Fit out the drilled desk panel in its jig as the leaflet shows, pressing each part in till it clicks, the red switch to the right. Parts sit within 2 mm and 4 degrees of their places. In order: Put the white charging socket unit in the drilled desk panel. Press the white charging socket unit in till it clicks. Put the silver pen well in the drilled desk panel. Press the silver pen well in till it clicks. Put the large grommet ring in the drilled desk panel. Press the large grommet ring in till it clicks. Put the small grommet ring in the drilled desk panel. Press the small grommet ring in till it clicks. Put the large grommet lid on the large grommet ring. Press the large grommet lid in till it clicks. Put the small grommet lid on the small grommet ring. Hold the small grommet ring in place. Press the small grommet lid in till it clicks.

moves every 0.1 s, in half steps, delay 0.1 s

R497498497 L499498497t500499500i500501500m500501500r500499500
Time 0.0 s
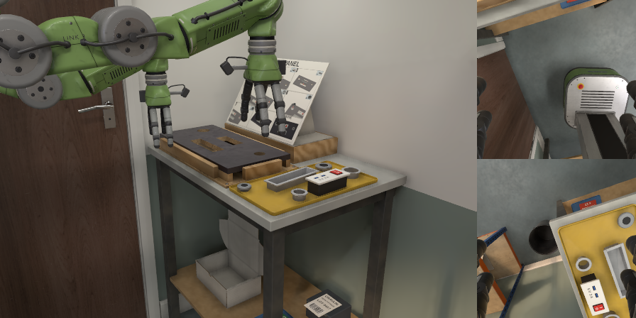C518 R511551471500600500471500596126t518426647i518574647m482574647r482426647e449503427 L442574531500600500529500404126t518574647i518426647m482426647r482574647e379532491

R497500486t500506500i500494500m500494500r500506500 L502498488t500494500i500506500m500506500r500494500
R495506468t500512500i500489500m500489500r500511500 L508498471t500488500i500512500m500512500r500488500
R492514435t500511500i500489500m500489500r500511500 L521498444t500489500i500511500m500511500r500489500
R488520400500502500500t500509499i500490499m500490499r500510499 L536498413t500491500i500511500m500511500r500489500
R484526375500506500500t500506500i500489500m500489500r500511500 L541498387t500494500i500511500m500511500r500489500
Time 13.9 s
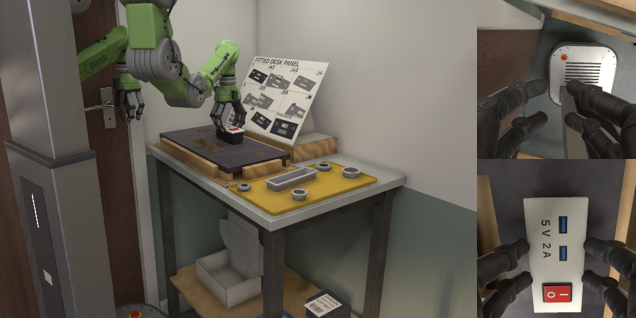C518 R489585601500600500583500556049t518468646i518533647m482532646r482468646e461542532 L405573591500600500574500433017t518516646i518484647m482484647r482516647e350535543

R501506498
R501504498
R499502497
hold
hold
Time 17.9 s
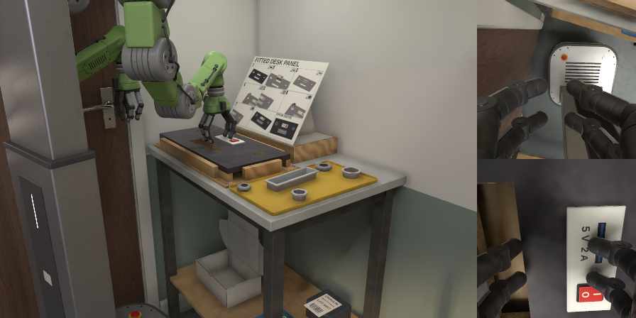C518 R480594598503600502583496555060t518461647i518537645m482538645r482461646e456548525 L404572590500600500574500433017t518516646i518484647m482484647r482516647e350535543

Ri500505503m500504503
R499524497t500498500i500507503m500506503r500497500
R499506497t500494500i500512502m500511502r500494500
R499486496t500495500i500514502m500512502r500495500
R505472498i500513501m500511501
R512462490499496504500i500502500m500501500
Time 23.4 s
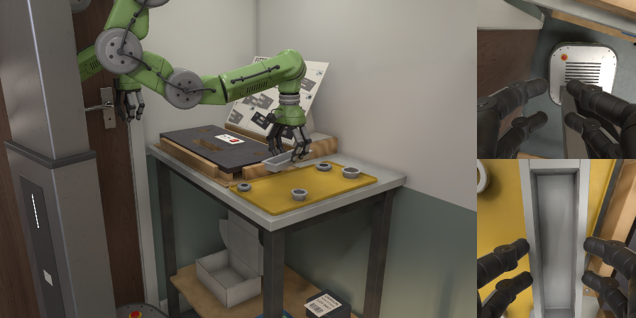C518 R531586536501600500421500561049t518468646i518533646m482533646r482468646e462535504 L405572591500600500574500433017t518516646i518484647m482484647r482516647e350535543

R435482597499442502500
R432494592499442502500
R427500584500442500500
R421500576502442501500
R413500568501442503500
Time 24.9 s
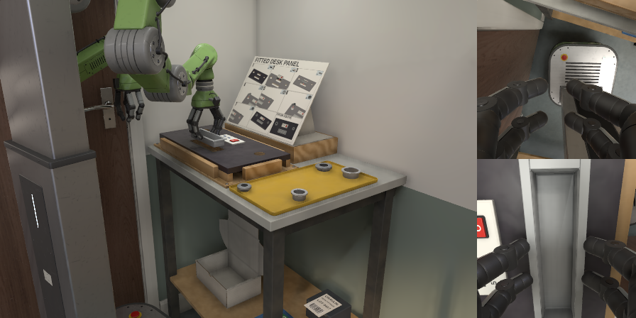C518 R470588588501600499417500445049t518468646i518533646m482533646r482468646e451535514 L405573591500600500574500433017t518516646i518484647m482484647r482516647e350535543

hold
hold
hold
R501500498
R501504498
R501508498
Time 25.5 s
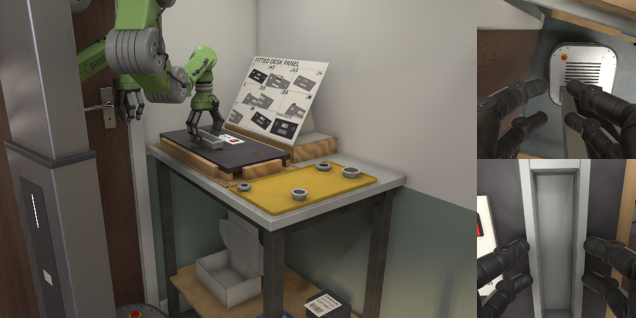C518 R469589588500600500417500445049t518468646i518533646m482533646r482468646e451535513 L405572591500600500574500433017t518516646i518484647m482484647r482516647e350535543

R501510498
R501508498
R500506500
hold
hold
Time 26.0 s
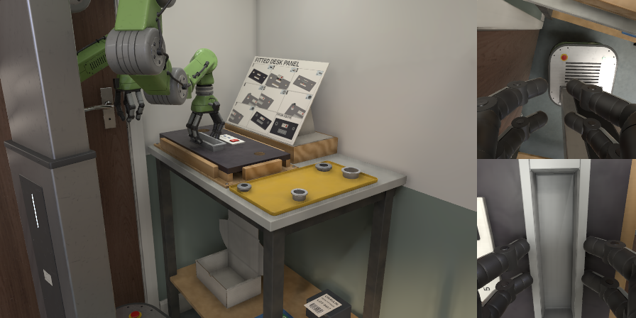C518 R470592588500600500417500445049t518468646i518533646m482533646r482468646e451536513 L405572591500600500574500433017t518516646i518484647m482484647r482516647e350535543

hold
R501510498
R501518498500498500500
R499512497
hold
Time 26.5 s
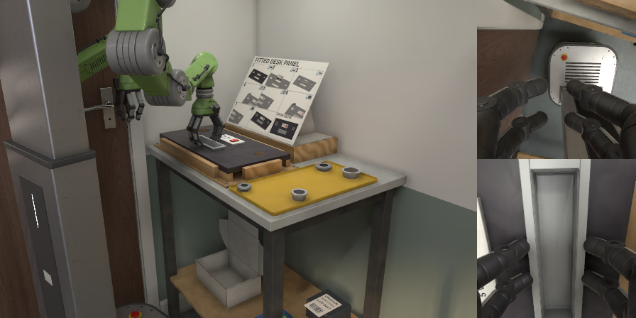C518 R470594588500600500417500444049t518468646i518533646m482533646r482468646e451537513 L405573591500600500574500433017t518516646i518484647m482484647r482516647e350535543

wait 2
Rt500508499i500488498m500489498r500511498
Rt500501500i500499500m500499500r500501500
Rt500499500i500501500m500501500r500499500
Rt500499500i500502500m500501500r500499500
Rt500498500i500502500m500502500r500498500
Rt500497500i500502500m500502500r500498500
Rt500495500i500504500m500505500r500495500
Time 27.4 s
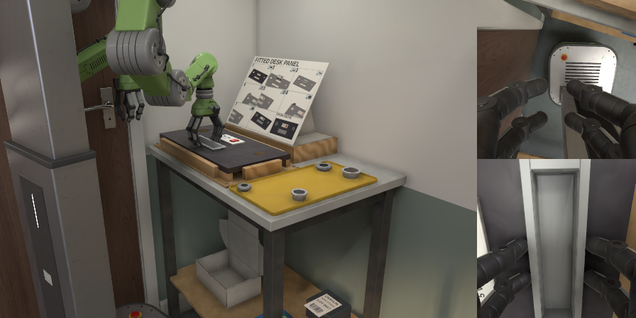C518 R469594588500600500417500444054t518466647i518535647m482535646r482466646e451537513 L405573591500600500574500433017t518516646i518484647m482484647r482516647e350535543

Rm500504500
hold
hold
R500494500
R500480500
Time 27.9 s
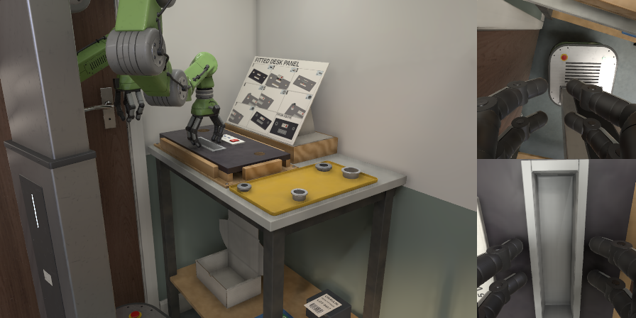C518 R469594588500600500417500444062t518461646i518539647m482539646r482461646e451537513 L405573591500600500574500433017t518516646i518484647m482484647r482516647e350535543

R508478503
R519490511
R520502514
R511512506
R503518499
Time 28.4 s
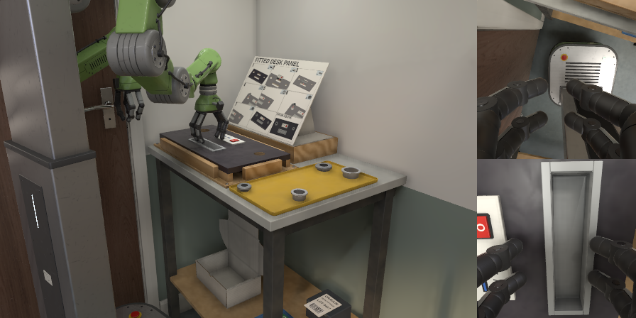C518 R473592590500600499417499444062t518461646i518539647m482539646r482461646e453536516 L405573591500600500574500433017t518516646i518484647m482484647r482516647e350535543

R499518497
R499520497
R499528497
R499530497
hold
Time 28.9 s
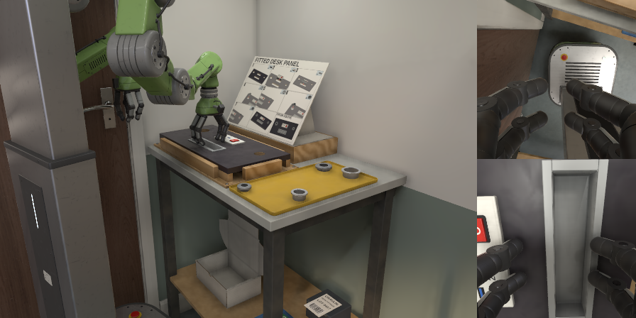C518 R473594590499600500417499444062t518461646i518539645m482539645r482461646e453537517 L404572590500600500574500433017t518516646i518484647m482484647r482516647e350535543

Ri500501502m500501502
hold
Ri500501503m500501503
R499516497t500498500i500502503m500502503r500498500
R499496497i500502503m500503503
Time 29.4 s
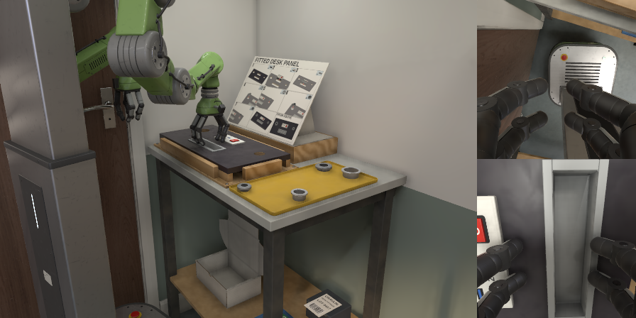C518 R473594590498600499418497443062t518461647i518539646m482539646r482461646e453537517 L404572590500600500574500433017t518516646i518484647m482484647r482516647e350535543

R501478498t500499500i500503502r500499500
R501462498
R524458486503508497500i500500499m500500499
R566468466501518498500m500499498
R601482452500528500500i500499499
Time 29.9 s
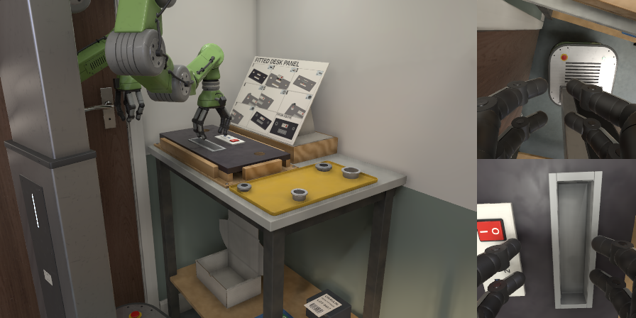C518 R479586587500600500414500449066t518460646i518541647m482541647r482460646e454534515 L404572591500600500574500433017t518516646i518484647m482484647r482516647e350535543

R618494445500536500500
R625500444500542500500
R628500442499546497500
R626500442499548497500
R626498442499550497500
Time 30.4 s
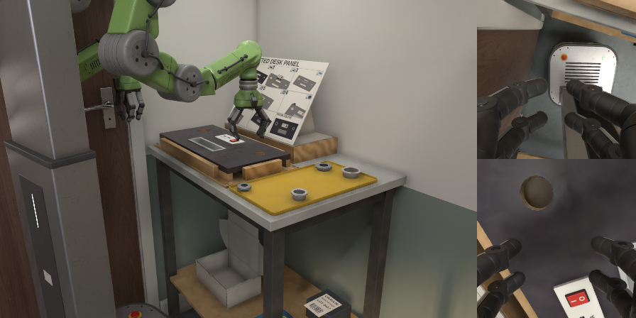C518 R513585572499600501401499486065t518460646i518540647m482541646r482460646e462534514 L405572591500600500574500433017t518516646i518484647m482484647r482516647e350535543

R626498442499550497500
R626500442499550497500
R628500442498550499500
R628498442501550498500
R628498442501550498500
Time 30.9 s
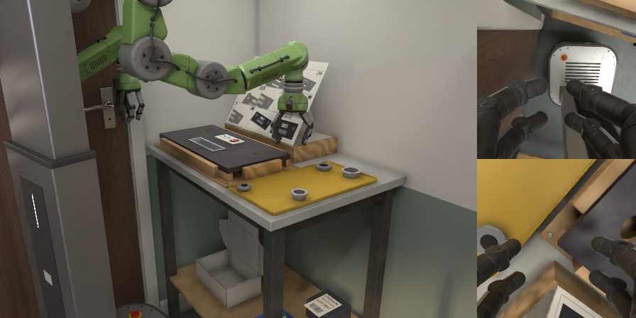C518 R547585556499600500405499532065t518460646i518540647m482541646r482460646e481532517 L405572591500600500574500433017t518516646i518484647m482484647r482516647e350535543

R626498442499546497500
R623500443499542497500
R621508444499538496500
R600524454499530496500
R567544469501516496500
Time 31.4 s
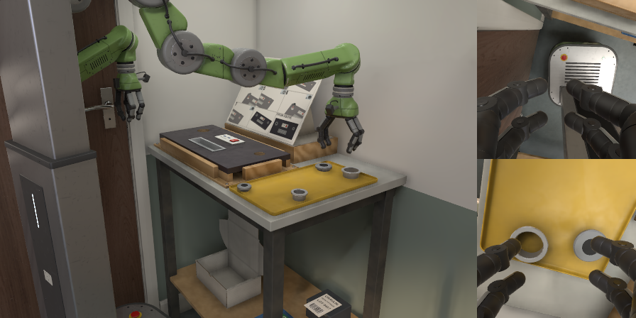C518 R579588541499600500423499564065t518460646i518540647m482541646r482460646e506523517 L405572591500600500574500433017t518516646i518484647m482484647r482516647e350535543

R533550485
R510540495
R500522500
hold
hold
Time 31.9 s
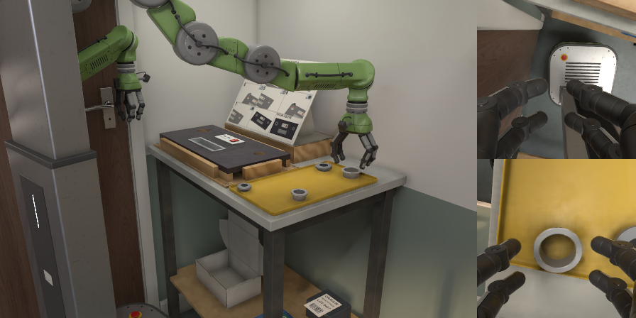C518 R583597539500600500425500566065t518460646i518540647m482541646r482460646e510523517 L405572591500600500574500433017t518516646i518484647m482484647r482516647e350535543

hold
R497516501t500503500i500497500m500497500r500503500
R497532501t500505500i500495500m500495500r500505500
R497530501t500505500i500495500m500495500
R497520501t500505500i500495500m500495500r500505500
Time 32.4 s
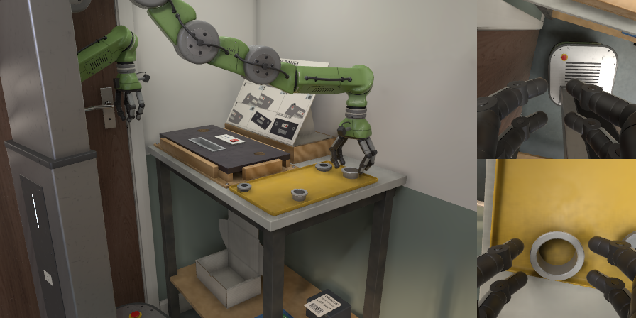C518 R583603539500600500425500566057t518464647i518536647m482537646r482463646e511523517 L405572591500600500574500433017t518516646i518484647m482484647r482516647e350535543

Rt500505500i500495500m500495500r500505500
Rt500505500i500495500m500495500r500505500
Rt500505500i500494500m500495500r500505500
Rt500505500i500494500m500495500r500505500
Rt500501500i500498500m500495500r500505500
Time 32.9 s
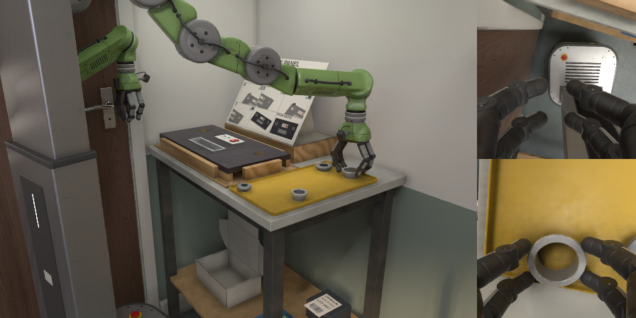C518 R583604539500600500425500566044t518470647i518530647m482530647r482470647e511524517 L405572591500600500574500433017t518516646i518484647m482484647r482516647e350535543

Rt500503500i500495499m500497500r500503500
Rt500509497i500487496m500489497r500511497
Rt500515495i500479493m500481494r500519494
Rt500516495i500477492m500478493r500522493
Ri500477493
hold
R496498501i500478494m500480494
hold
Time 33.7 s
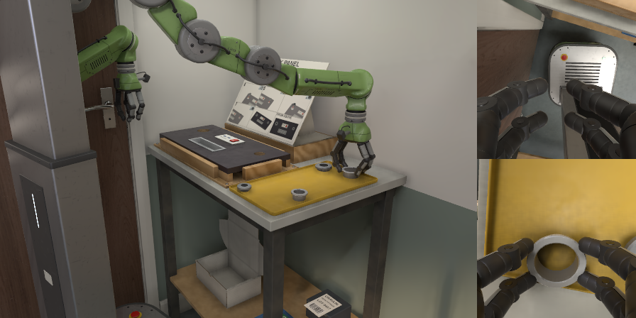C518 R583604539500600500425500566040t519472646i518528646m482528646r482472646e511524517 L405572591500600500574500433017t518516646i518484647m482484647r482516647e350535543

hold
R498496499
hold
R496488499
R496472501
R483450506
